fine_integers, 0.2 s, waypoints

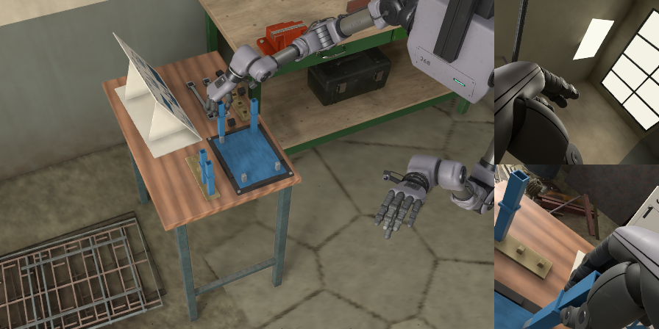R 495 -537 166, 1 0 -100, 96 -27 1, 14, tips 14 31 124, 22 59 126, 5 60 125, -12 43 55, -28 40 51. L 627 256 480, 83 35 -43, -44 -4 -90, 96, tips 15 12 123, 26 -105 124, 5 -106 125, -16 -106 122, -40 -102 103. Base. Camera 1343 612 1569, -42 -49 -76, -77 64 1
49472,-53687,16555,25039,18934,135,1389,1411,3077,12417,2153,5945,12577,500,5986,12490,-1179,4288,5531,-2769,3992,5087,62660,25649,47996,-16434,12662,-6498,9600,1504,1197,12309,2592,-10542,12444,500,-10619,12530,-1611,-10633,12168,-3972,-10202,10318,0,0,0

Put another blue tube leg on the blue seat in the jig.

49401,-53632,15455,25054,18855,254,0,1900,6349,10960,1956,3970,11763,500,4504,11715,-1163,4251,5564,-2748,3999,5079,62653,25669,47986,-16433,12660,-6499,9600,1500,1194,12310,2592,-10540,12445,500,-10616,12531,-1612,-10632,12168,-3972,-10201,10319,13,-21,-1
